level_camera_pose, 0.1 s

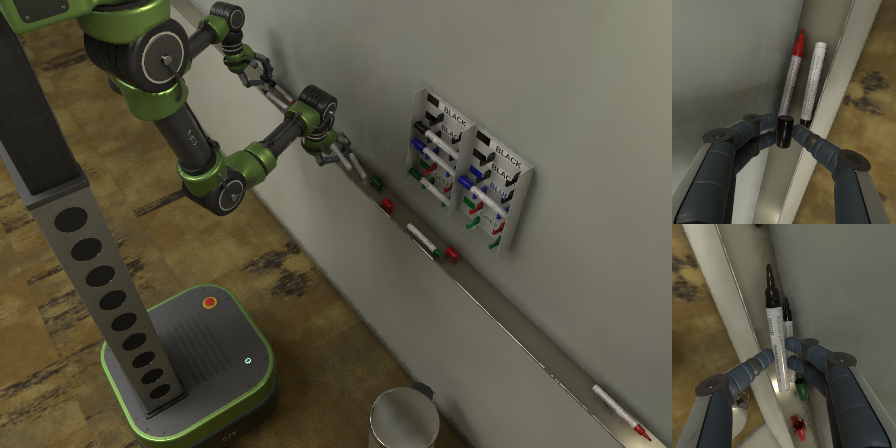R -9 1097 1227, 47 79 40, 73 -60 32, 10, tips 0 -18 145, 12 9 147, -12 9 146. L -244 1083 1571, 52 80 30, -58 59 -57, 14, tips 0 16 144, 12 -14 146, -12 -15 146. Base. Camera 1153, -1 75 66, 100 2 0
R498774557547579540573440532010t500500500i500500500m500500500 L439771643552580530442559443014t500500500i500500500m500500500 B500500500

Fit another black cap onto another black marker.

R495770558554560559574433501001t500507498i500493497m500493497 L448762626572563530468568434000t500494498i500505498m500504499
